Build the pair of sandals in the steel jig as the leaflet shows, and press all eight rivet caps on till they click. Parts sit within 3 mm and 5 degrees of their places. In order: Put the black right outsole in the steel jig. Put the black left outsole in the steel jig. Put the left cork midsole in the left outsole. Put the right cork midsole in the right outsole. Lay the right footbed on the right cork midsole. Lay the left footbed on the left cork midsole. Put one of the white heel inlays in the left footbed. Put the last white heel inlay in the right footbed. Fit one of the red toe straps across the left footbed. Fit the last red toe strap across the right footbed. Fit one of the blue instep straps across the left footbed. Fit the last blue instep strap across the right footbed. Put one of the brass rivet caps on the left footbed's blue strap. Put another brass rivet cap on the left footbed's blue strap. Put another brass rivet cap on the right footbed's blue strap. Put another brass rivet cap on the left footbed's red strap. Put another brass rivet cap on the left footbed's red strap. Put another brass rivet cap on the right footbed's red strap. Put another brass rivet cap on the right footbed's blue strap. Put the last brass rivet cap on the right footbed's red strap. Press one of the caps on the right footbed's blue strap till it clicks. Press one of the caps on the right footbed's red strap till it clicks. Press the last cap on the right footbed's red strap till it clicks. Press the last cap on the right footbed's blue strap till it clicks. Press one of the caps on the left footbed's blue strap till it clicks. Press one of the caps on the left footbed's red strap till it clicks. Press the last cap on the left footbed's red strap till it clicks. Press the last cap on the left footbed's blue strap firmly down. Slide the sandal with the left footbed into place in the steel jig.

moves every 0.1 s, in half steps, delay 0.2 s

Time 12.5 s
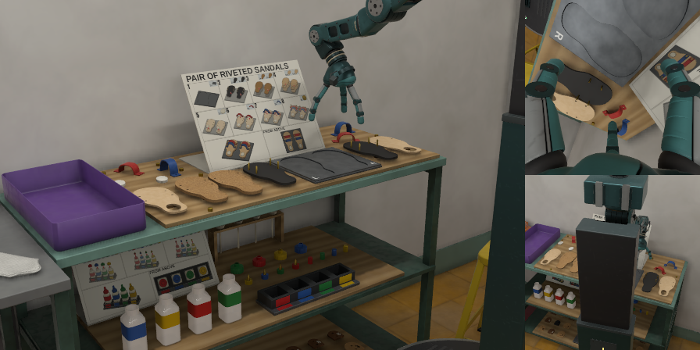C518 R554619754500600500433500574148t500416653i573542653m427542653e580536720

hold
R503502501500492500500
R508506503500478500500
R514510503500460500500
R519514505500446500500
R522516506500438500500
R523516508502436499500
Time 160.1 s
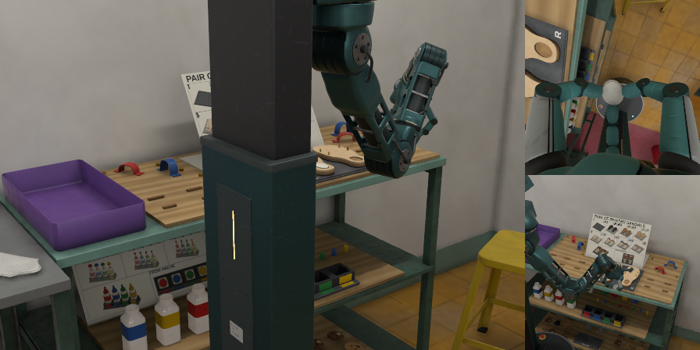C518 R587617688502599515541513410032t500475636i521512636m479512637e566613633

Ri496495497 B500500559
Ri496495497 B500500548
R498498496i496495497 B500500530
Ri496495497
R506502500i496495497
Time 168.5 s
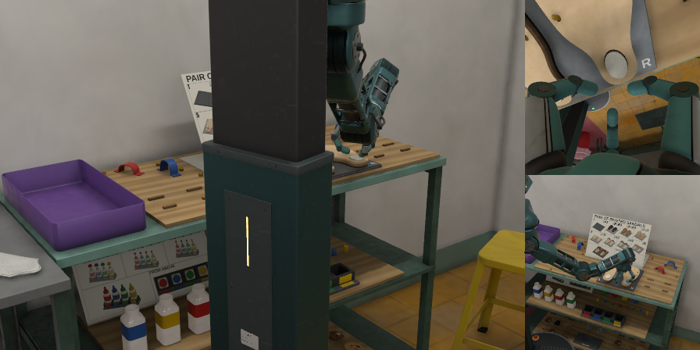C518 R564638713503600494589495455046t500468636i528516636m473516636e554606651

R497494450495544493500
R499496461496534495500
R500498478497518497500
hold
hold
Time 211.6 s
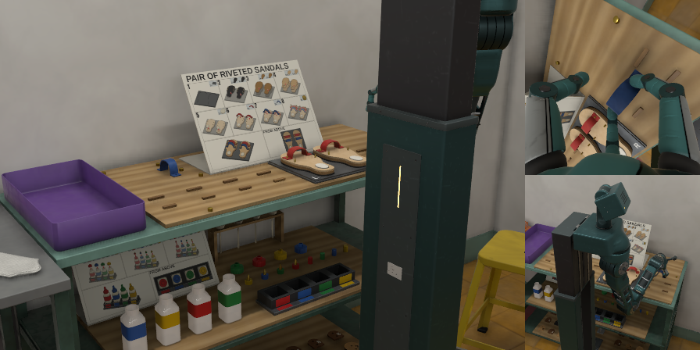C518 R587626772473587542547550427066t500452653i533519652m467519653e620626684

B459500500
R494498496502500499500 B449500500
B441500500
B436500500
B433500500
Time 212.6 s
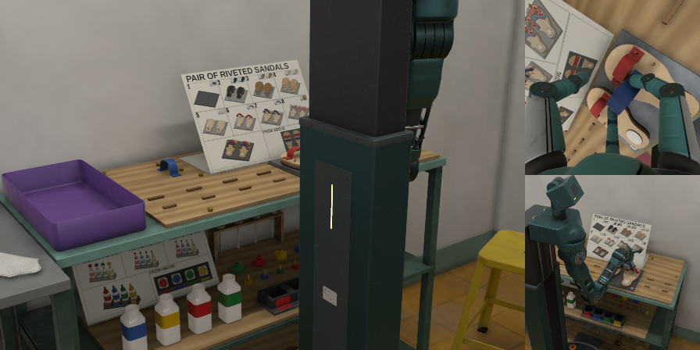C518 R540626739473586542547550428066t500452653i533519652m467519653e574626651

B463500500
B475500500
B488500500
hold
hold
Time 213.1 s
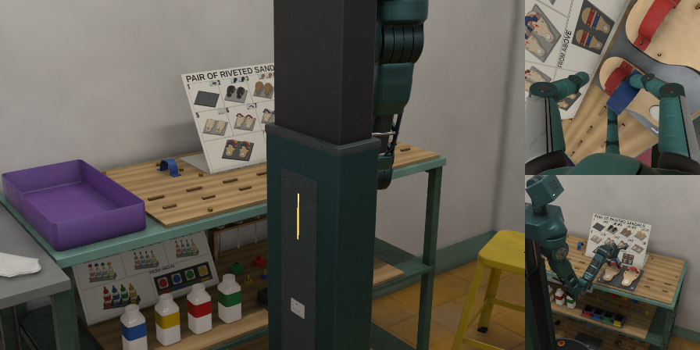C518 R526626729473586542548550428066t500452653i533519652m467519653e560626641

R497514497 B500500500
R485524489500498500500
R481528486
R487520490
R496514495
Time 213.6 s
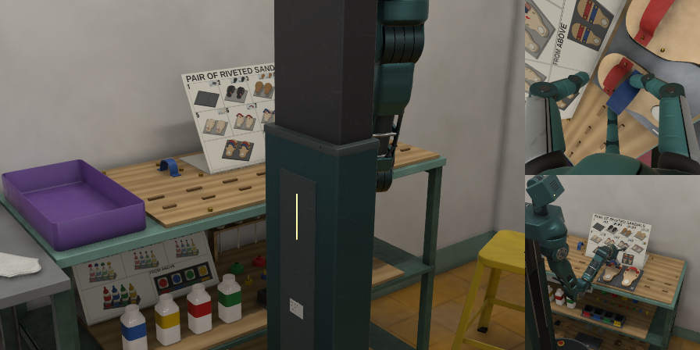C518 R523631727473587542548550428066t500452653i533519652m467519653e560627638

hold
hold
hold
hold
hold
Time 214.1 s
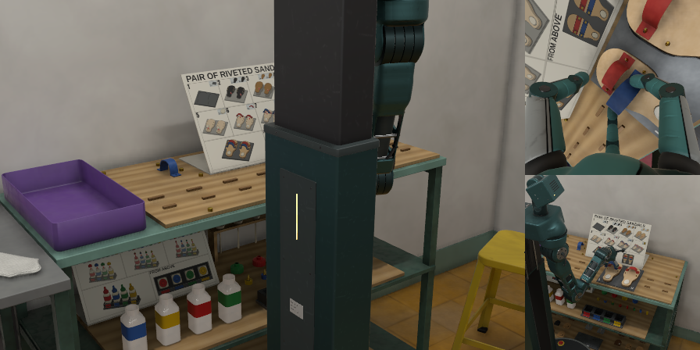C518 R523632727472586542548550428066t500452653i533519652m467519653e560627636

hold
hold
hold
R500508500
R500518500
R500520500500498500500
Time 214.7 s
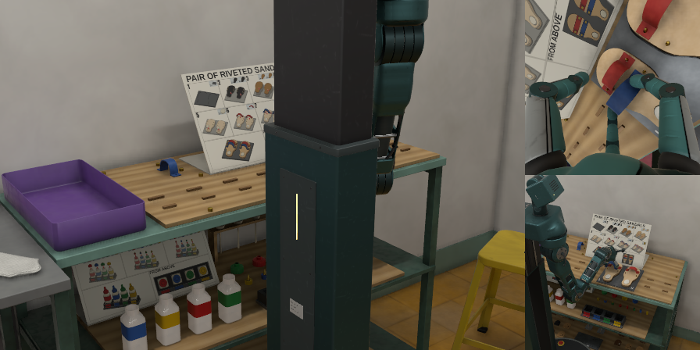C518 R523632727472586542548550428066t500452653i533519652m467519653e560627636

R500514500
R500508500
R500510500i498499500m501499499
Ri497498500m502499499
Ri494497500
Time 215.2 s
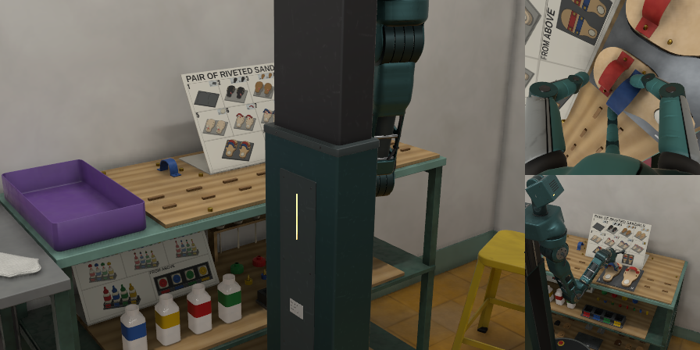C518 R523635727472586542548551429067t500452653i534520653m467519652e561628635

Ri491495499m504498500
Ri489494498m505497501
Ri487492496m506497501
hold
hold
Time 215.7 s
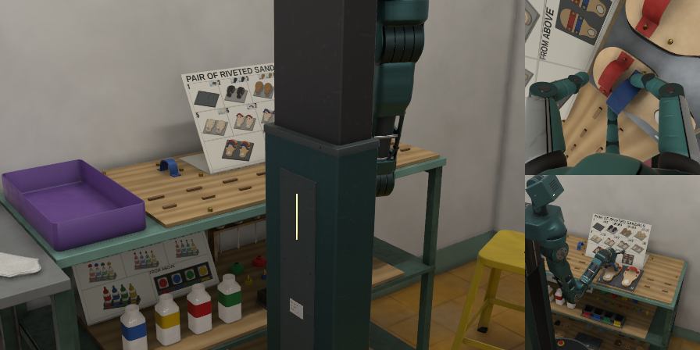C518 R523635727472586542548551429067t500452653i534519653m467519653e561628635

Ri498499499m502499499
Ri497498499m503498498
Ri495497498m505497497
Ri492495498m505497498
R500502500i489494497m506496499
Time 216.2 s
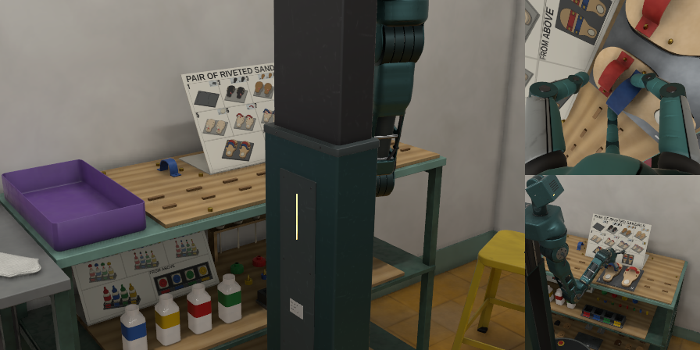C518 R523635727472586542548550428067t500452653i535520653m467519652e561628635

R500490500i487492497m507496501
R500480500
R503480501503502501500
R503488501503502503500
hold
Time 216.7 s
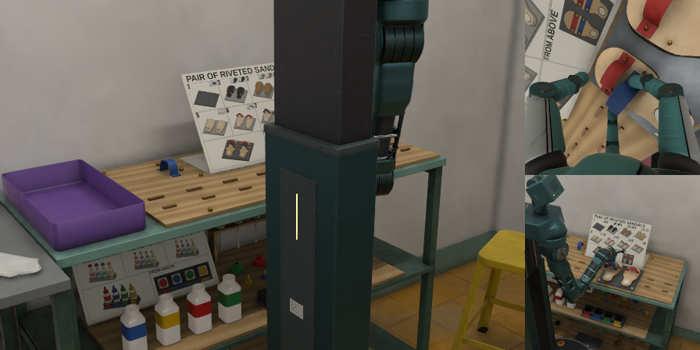C518 R523633727472586542548551428067t500452653i531518652m464521654e560627636

hold
hold
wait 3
R502508499
R502514499497504499500
R502516499
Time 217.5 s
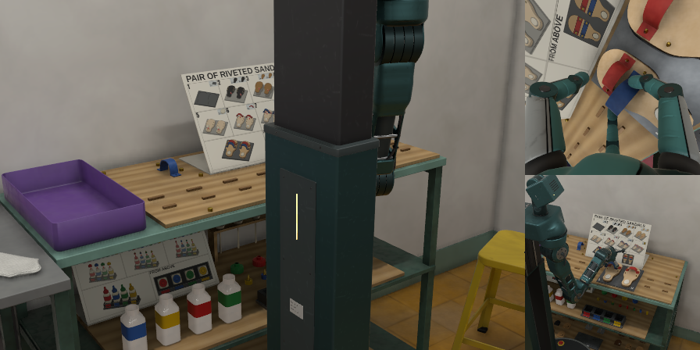C518 R523633727471586543547552429067t500452653i531518652m464521654e561628635

R500514500
R500512500
R500512500
Ri501500500m505497498
Rm507496497
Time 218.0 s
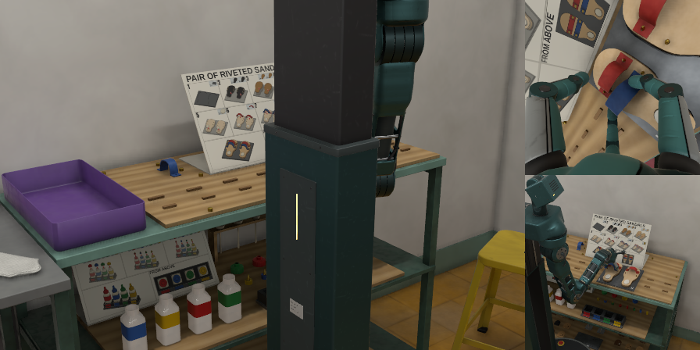C518 R524635727472586543546551428067t500452653i532518652m465520654e561628634

Rm508495497
Ri497498500m510494497
Ri494497499m511494497
Ri491495498m511494498
hold
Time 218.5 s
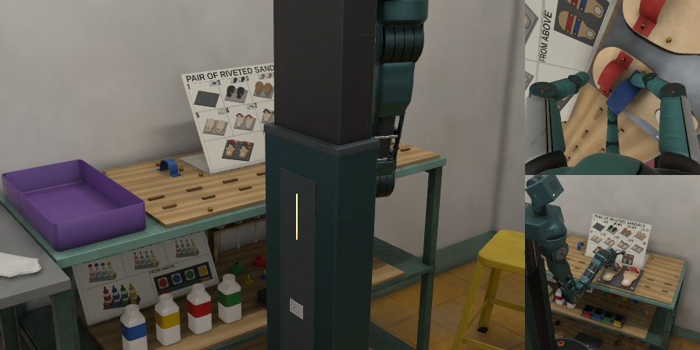C518 R523636727472586543546551427067t500452653i535520653m468519651e561628634

hold
R503492501
R503482501
R499480503502498499500
R498486501504498500500i495497499m500500501
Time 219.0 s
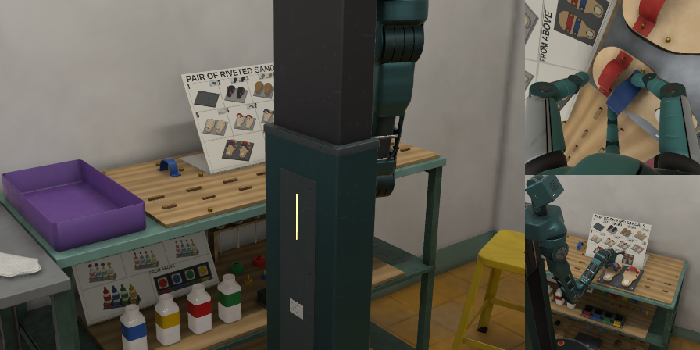C518 R524634727472586542546551427067t500452653i535520653m468518652e561628635

R497494499i492495499
Ri489494498m500500501
Ri487493497m503498500
Ri488493496m507496499
Rm512493496
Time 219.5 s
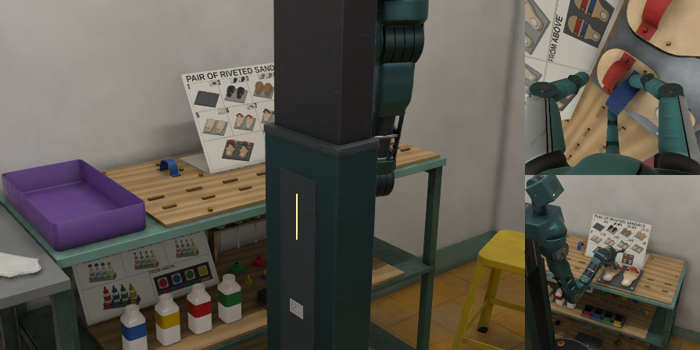C518 R523632727472585544547552429067t500452653i531518653m463521654e561628635

hold
hold
hold
R503506501498502501500
R503512501496504502500
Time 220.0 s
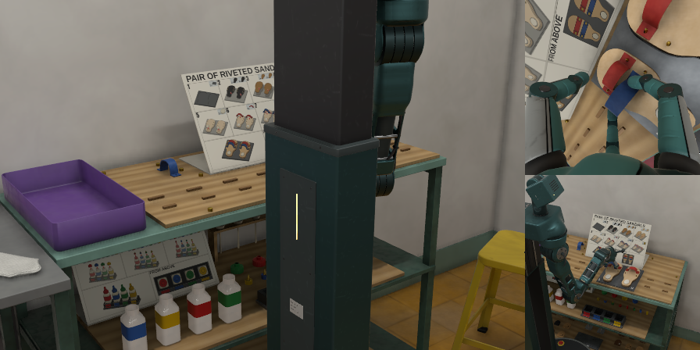C518 R523632727472585544547552429067t500452653i531518652m464521653e561628635

R503516501498504501500
R502516499
R500514500
R500512500i501501501m505497500
Ri502501501m508495500
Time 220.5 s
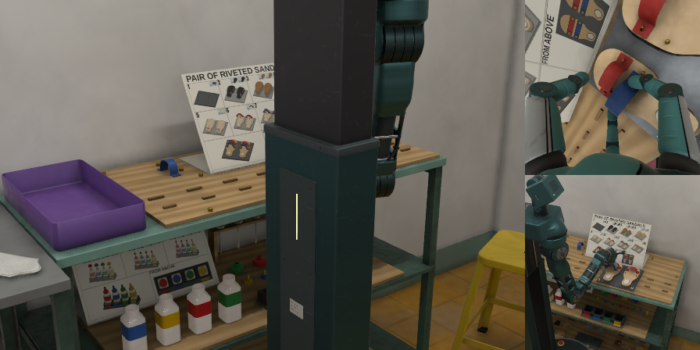C518 R523635727472585544545552427067t500452653i531518652m465520652e561628634

Rm510494500
Ri496498499m511494500
Ri492495497m510494499
Ri489493496m509495498
hold
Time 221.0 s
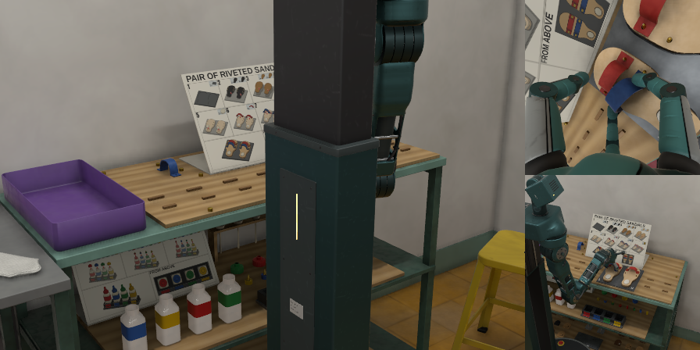C518 R523636727471585543545552427067t500452653i536521653m469518653e561628633

hold
hold
R506490500504500500500
R508476499510498503500
R511476500519494505500
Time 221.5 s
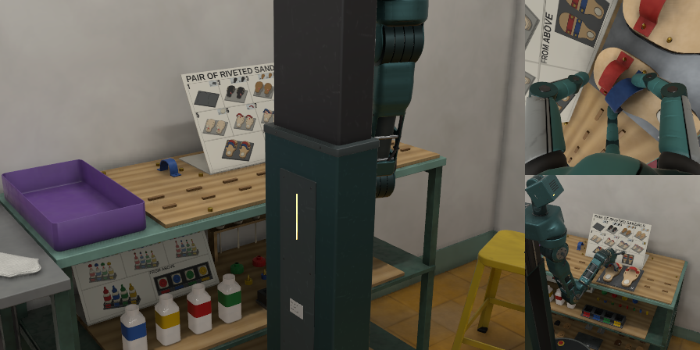C518 R523635727471585544544552427067t500452653i535520652m468518653e561628633

R512488497526490506500i496498501m500500499
R510498498525492507500i493496501m500500498
R508500499518496506500i491495500m500500497
R504502500510498503500i489493498m503498497
Ri489494497m507496497
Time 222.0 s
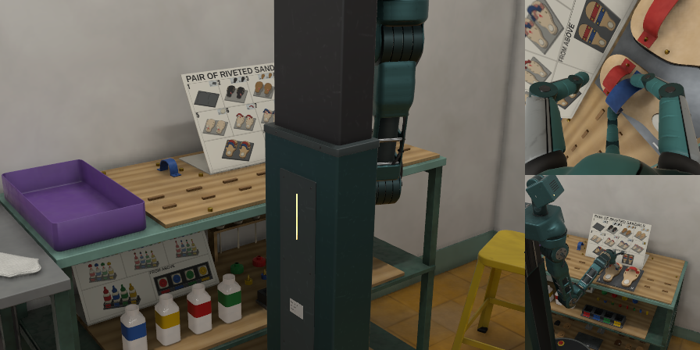C518 R526632727464574556545567441068t500452653i533519654m465520652e564629626

Ri491495496m512493498
hold
hold
hold
hold
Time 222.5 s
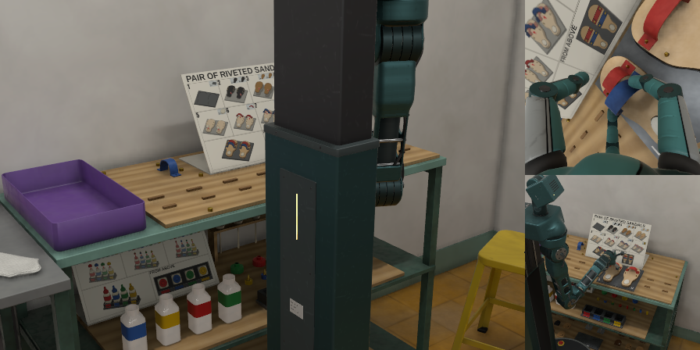C518 R526632727464573557545568442067t500452653i532518653m465520652e564630625

hold
R501500502494504500500
R502500506489510500500
R503498507488512498500
R502500506488510498500
R502498504493506499500
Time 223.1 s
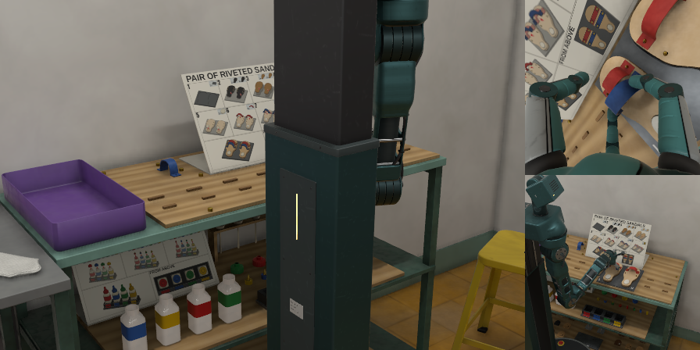C518 R526632728466576555542565437067t500452653i532518653m465520652e563629627

hold
hold
hold
hold
hold
hold
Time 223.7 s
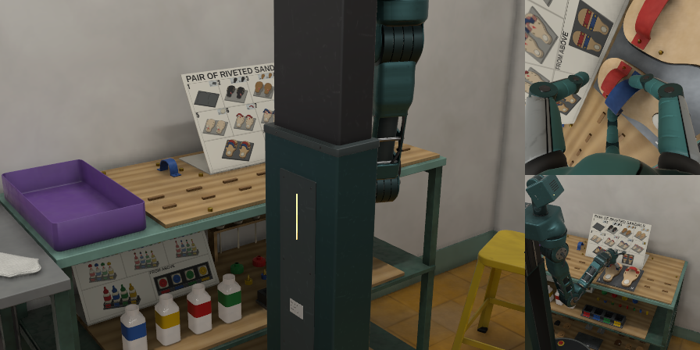C518 R526632729469579553540562433067t500452653i532518653m465520652e563629629

R499510498
R498518496500498500500
R498518496
R500514500
R500510500
R500506500i501500500m506497501
Rm509495501
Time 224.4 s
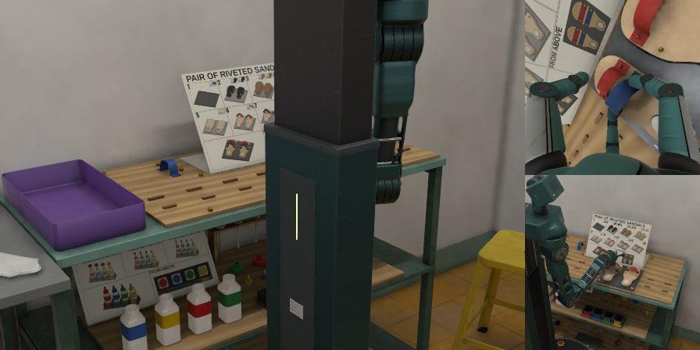C518 R526636728468579553541562433067t500452653i532518652m465520652e563629627

Rm510494501
Ri496498499m512493499
Ri493496499m512493497
Ri490495498m510494496
hold
hold
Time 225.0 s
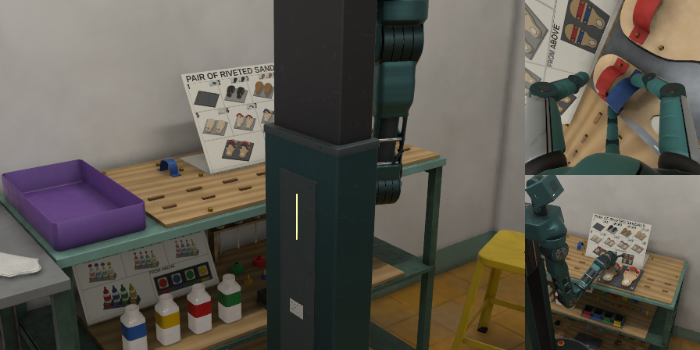C518 R526636728468579553541562433067t500452653i535520653m468519654e563629627

hold
Ri506503500m492504500
Ri510506500m487507500
Ri513507500m486508500
Ri514508500m485509500
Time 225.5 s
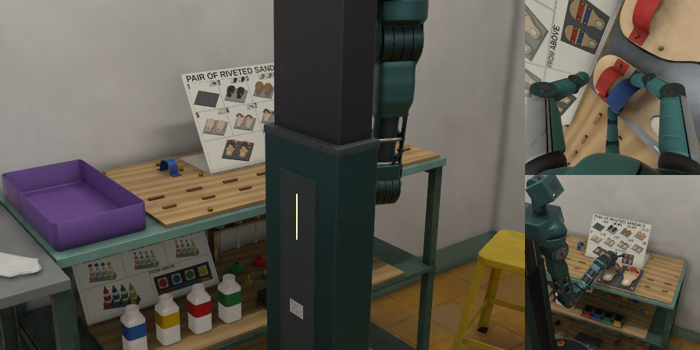C518 R526636728468579553541562433071t500452653i536521653m464521653e563629627

Ri507504500m484509500
Ri496498500
Ri492496500m487508501
Ri493496500m489506501
Rm491505502
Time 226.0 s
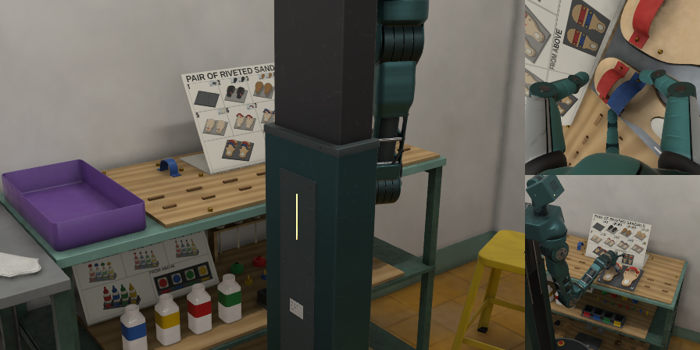C518 R527635729468578554540562433080t500452653i543525653m459524653e563629627

Rm493504502
Rm494503502
hold
R497506499m494504501
R497492499
R501474497499500498500m492504500
R517458489496504495500m496502499
